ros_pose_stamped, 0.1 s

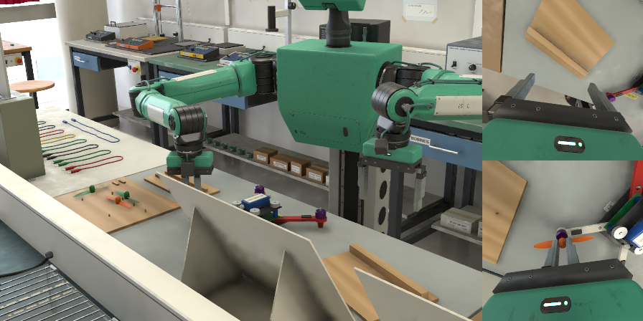R 616 -120 80, 0 0 -100, -51 86 0, 15. L 564 383 171, 0 0 -100, -3 -100 0, 110. Base. Camera 1688 825 680, -76 -56 -33, -58 81 -4
right_pose: {position: {x: 0.6165, y: -0.1204, z: 0.0803}, orientation: {x: -0.262, y: 0.965, z: 0.000, w: 0.000}}
right_gripper: {position: 0.0148}
left_pose: {position: {x: 0.5643, y: 0.3835, z: 0.1707}, orientation: {x: -1.000, y: 0.017, z: 0.000, w: 0.002}}
left_gripper: {position: 0.1100}
base: {forward: 0.0000, left: 0.0000, turn_left: 0.000}

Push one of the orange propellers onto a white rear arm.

right_pose: {position: {x: 0.6159, y: -0.1207, z: 0.0780}, orientation: {x: -0.266, y: 0.964, z: -0.001, w: 0.000}}
right_gripper: {position: 0.0002}
left_pose: {position: {x: 0.5644, y: 0.3836, z: 0.1706}, orientation: {x: -1.000, y: 0.017, z: 0.000, w: 0.002}}
